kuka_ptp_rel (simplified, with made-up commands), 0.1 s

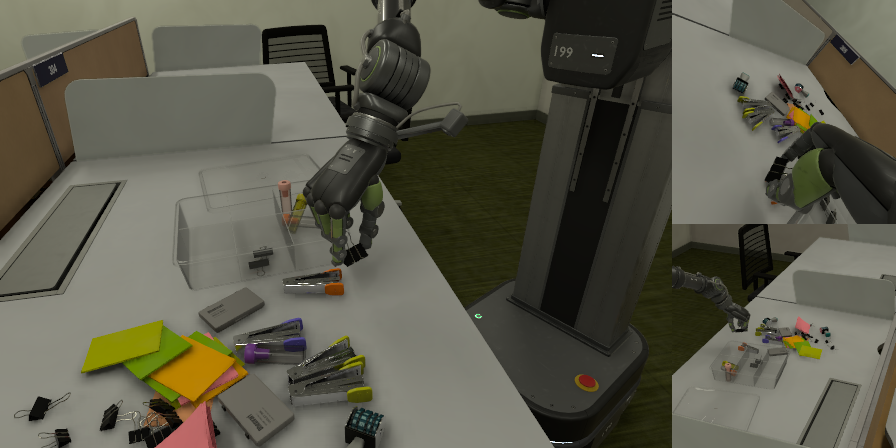R joints 108 17 50 77 -96 -40 65, 609 2 76, -7 4 -100, 100 6 -6, 19, tips 17 28 113, 17 76 113, 7 50 61, -12 48 55, -26 46 51. Torso joints 653. Camera 912 377 381, -52 -70 -49, -79 61 -3

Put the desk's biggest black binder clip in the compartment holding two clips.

PTP_REL {A1 -0.46, A2 1.65, A3 0.67, A4 -0.58, A5 2.37, A6 0.93, A7 -7.67}
GRIP(3.8)
SET_middle({middle_x 0.0, middle_y 0.0, middle_z 1.2})
SET_ring({ring_x 0.0, ring_y -1.0, ring_z 1.0})
SET_little({little_x 0.0, little_y 0.0, little_z 1.0})
